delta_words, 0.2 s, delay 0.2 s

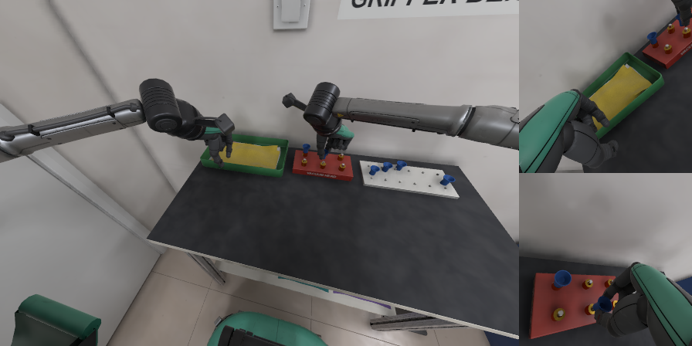R 184 359 409, 0 100 -1, 75 1 66, 2, tips 15 34 124, 16 58 125, 7 45 63, -10 43 56, -22 41 51. L -112 316 358, 0 100 0, -36 0 -93, 12, tips 15 -27 124, 15 -66 126, 6 -43 74, -10 -40 66, -21 -39 60. Base. Head 14 35. Camera 446, -4 73 68, 100 5 0

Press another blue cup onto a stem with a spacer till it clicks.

R left 36 down 4 away 10 tipaway 0 close 2t502510497i501490497m500500500r500500500l501499500 L right 0 open 1t500500500i500500499m500500500r500500499l500500500 B500500500
